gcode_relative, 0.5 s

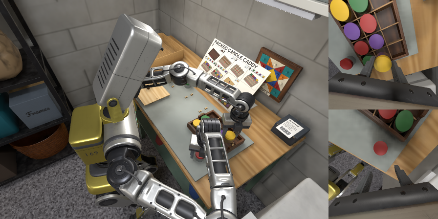R 347 -147 119, 0 0 -100, 89 -45 0, 62. L 523 -66 115, 0 0 -100, 96 -29 0, 46. Base. Camera 117 -467 818, 15 65 -74, 97 -23 -1

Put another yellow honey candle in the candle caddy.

T2 G91 G1 X-0.8 Y0.1 Z-34.9 A0.0 B0.0 C0.0 S36.1
